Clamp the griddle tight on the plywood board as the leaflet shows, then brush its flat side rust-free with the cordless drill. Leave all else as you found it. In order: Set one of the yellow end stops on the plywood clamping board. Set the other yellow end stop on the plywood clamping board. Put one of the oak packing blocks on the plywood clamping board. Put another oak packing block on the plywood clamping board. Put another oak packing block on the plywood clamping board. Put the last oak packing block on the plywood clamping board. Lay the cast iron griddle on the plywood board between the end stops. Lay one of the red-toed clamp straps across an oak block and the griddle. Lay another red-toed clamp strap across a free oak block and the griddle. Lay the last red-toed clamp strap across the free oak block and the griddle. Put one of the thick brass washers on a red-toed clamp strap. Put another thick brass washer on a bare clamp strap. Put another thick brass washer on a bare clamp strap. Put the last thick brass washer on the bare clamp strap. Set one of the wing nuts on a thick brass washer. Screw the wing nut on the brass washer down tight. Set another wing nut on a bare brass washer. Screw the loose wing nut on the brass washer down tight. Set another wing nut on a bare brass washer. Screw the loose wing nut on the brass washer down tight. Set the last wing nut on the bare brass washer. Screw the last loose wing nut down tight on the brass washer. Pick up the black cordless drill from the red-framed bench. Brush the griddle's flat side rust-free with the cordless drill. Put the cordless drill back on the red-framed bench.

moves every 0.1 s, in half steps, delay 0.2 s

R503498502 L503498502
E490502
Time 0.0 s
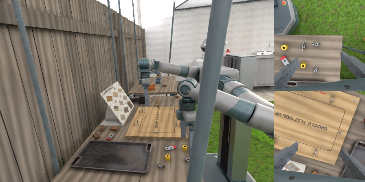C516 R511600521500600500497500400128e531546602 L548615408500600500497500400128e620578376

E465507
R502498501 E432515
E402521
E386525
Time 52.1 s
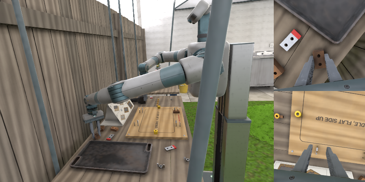C516 R511615580500600500482500402042e560534648 L420649501500600500416500446031e476556442

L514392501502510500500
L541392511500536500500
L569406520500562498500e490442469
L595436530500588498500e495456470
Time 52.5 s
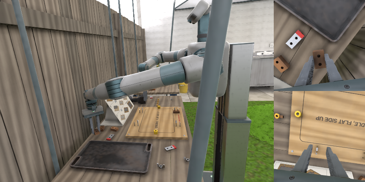C516 R511615580500600500482500402042e560534648 L420638501499600500415500448031e474548438

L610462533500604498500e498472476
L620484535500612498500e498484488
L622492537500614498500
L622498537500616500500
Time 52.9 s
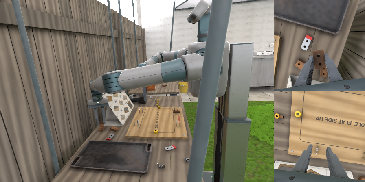C516 R511615580500600500482500402042e560534648 L434626506499600500400499493031e473539431

L622498537500616500500
L622498537500616500500
L623498539500616498500e500496524
L623498539500616498500e500494535
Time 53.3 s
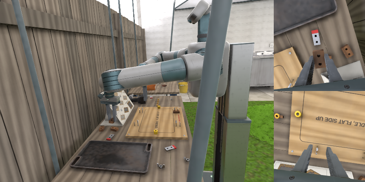C516 R511615580500600500482500402042e560534648 L451626511499600500412499547031e472539431

L623498539500616498500e501494538
L622500537500616498500e502496544
L618502536500612500500
L599518529500592500500
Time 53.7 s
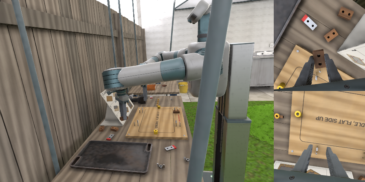C516 R511615580500600500482500402042e560534648 L473626519500600500464500593031e473538437

L573530522500568500500
L545530510500540498500
hold
hold
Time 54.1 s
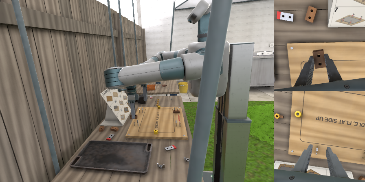C516 R511615580500600500482500402042e560534648 L486628523499600500509500600031e473539442

hold
hold
hold
L502500498
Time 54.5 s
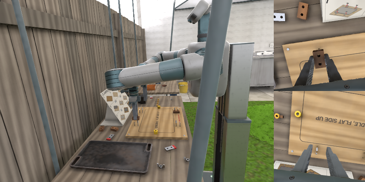C516 R511615580500600500482500402042e560534648 L489631524500600500518500598031e473540443

L500504498
L500508498
L500510498
L502512500
L502512500
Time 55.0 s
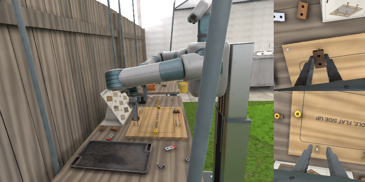C516 R511615580500600500482500402042e560534648 L489632524500600500518500598031e473541444

L502512498
L502516498
L502514498
L502514498
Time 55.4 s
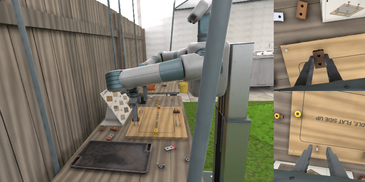C516 R511615580500600500482500402042e560534648 L489634524500600500518500598031e474542444

L502512498
L502512498
L502512498
L502514498
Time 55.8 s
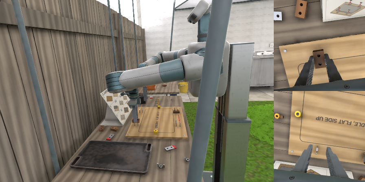C516 R511615580500600500482500402042e560534648 L489636524500600500518500598031e474544444

L502514498
L502512498
L502512498
L502512498
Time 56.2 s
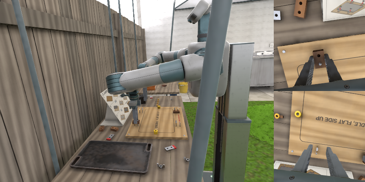C516 R511615580500600500482500402042e560534648 L489639524500600500518500598031e474545444

L502512498
L502514498
L502514498
L502514498
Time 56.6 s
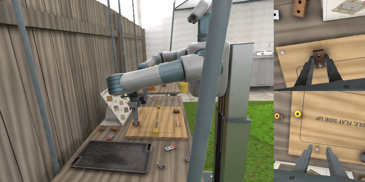C516 R511615580500600500482500402042e560534648 L489641524500600500518500598031e474547444

L502512498
L502512498
L502512498
hold
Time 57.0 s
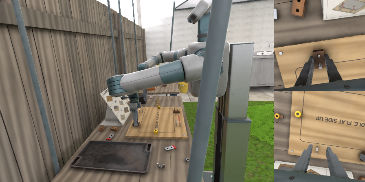C516 R511615580500600500482500402042e560534648 L489643524500600500518500598031e475549445

hold
L502498498
hold
hold
hold
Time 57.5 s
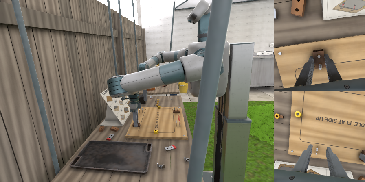C516 R511615580500600500482500402042e560534648 L489644524500600500518500598031e475549445

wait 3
L502502498
L502504498
L502508498
hold
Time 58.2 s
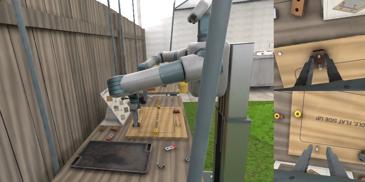C516 R511615580500600500482500402042e560534648 L489644524500600500518500598031e475549445

L502506498
hold
L502504500
hold
L504504497
L503504495
L501504496
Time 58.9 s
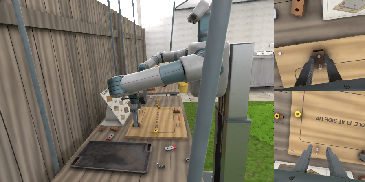C516 R511615580500600500482500402042e560534648 L489644524500600500518500598031e475549445

hold
L500504498
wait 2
L500506498
L500506500
L502504502
hold
L504504499
hold
L506504497
L508504497
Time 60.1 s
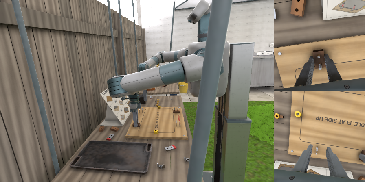C516 R511615580500600500482500402042e560534648 L489644524500600500518500598031e475549445

L507504495
L507506493
L506504491
hold
L504506489
L504506487
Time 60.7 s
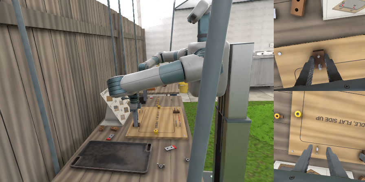C516 R511615580500600500482500402042e560534648 L489644524500600500518500598031e475550444

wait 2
L502506489
L500506490
L498506490
hold
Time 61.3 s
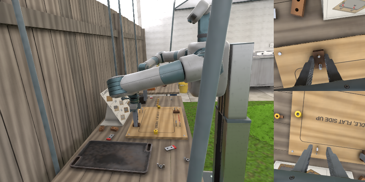C516 R511615580500600500482500402042e560534648 L489644524500600501518499598031e475550444

L499506492
L497506494
hold
L495508495
L497506496
L498506498
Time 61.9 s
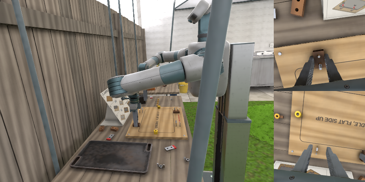C516 R511615580500600500482500402042e560534648 L489644524500600500518500598031e475550444

L498506500
L500506500
L502506502
L504504501
L506504501
L508504501
